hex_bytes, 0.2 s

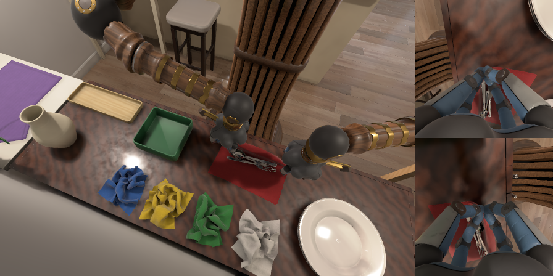R 87 687 356, 0 98 18, 96 -5 26, 3, tips 0 -10 176, 10 0 176, 2 12 176, -12 -1 176. L 330 685 240, 13 98 12, 44 6 -89, 3, tips 0 9 182, 7 -2 182, 0 -14 179, -12 1 178. Base. Camera 745, 2 88 47, 100 -2 0

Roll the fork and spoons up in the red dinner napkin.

7C77CD7C07A187D7F6FF38008008008008008008008008008008008007C582C7C687286A80EFFF800800800800800800800800800800800800800800800
